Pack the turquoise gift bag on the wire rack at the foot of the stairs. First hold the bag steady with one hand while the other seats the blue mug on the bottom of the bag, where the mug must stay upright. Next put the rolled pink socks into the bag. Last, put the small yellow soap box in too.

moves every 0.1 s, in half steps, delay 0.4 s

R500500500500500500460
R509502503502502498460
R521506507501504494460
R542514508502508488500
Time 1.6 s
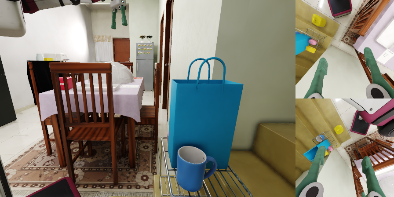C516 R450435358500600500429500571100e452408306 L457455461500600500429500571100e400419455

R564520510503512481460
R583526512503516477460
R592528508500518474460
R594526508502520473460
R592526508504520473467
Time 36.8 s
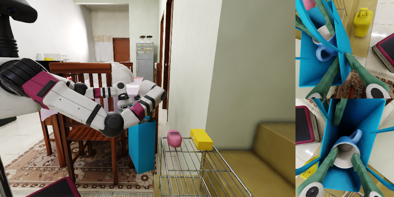C516 R494585417489596526592500539039e469554356 L475586430533580450411508455002e397544450

R498506500493500497500
R498502500498500498500
hold
hold
R498496498
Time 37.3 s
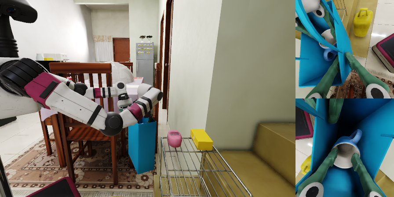C516 R493591418494599514592500538039e467557362 L475586430533580450411508455002e397544450

hold
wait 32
R500502500498500500500
R500510500498500498500
R500520500496500499500
R500528498493500497500
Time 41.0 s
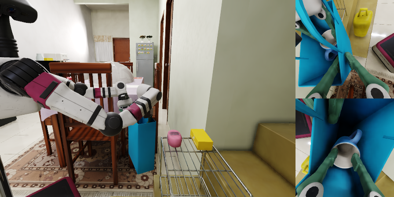C516 R493592417495599513592500539039e466557362 L475586430533580450411508455002e397544450

R500532498493500497500
R500534498493500497500
R500534498493500497500
R500534498495502497500
R501534496496504499500
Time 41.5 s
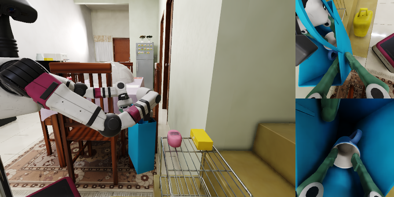C516 R493597417497600508592500539039e465559364 L475586430533580450411508455002e397544450

R501534496496504499500
R501534496496502499500
R501532496496502499500
R502530498496502499500
R501532496495502497500
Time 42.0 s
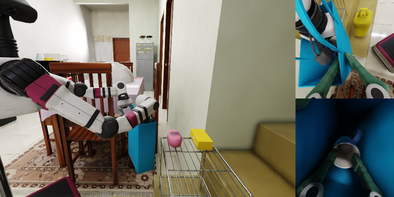C516 R494608417499600503593500537039e462562365 L475586430533581450411508455002e397544450

R499532496493502497500
R499532494
R499532496491500495500
R500522498
R500514500
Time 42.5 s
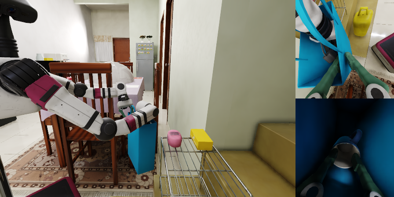C516 R494616416500600502593499535039e460564366 L474587430532581451412507454002e397544450

R500508498
hold
R498500500
hold
hold
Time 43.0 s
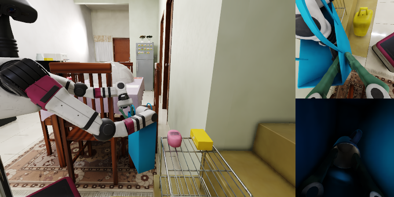C516 R494623415502600498594499535039e458566368 L474586430532581451411508455002e397544450

R500496500
hold
hold
hold
hold
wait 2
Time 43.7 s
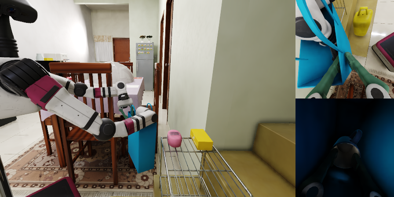C516 R494623415502600498594499535039e458565368 L474586430532581451411508455002e397544450

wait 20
R498498500500500500489
hold
hold
R500496500 L500496498
hold
hold
hold
R500496498
R500494498
R500488498502502500500
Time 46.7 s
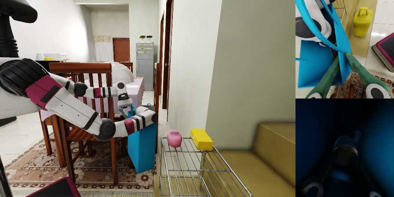C516 R494623415501600498594499535028e458565368 L475586430532581451411508455002e397544450

R502480498504504501500
R502474500
R502470500502502502500
R500466502504502501500
R500462502
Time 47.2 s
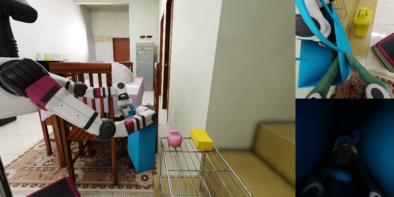C516 R494622415502600498594499535028e458565367 L475586430532581451411508455002e397544450

R498460500502500502500 L498498498500500500500
R497454505504496501500
R497450505504494501500
R498448502505492503500
R497444505507494503500
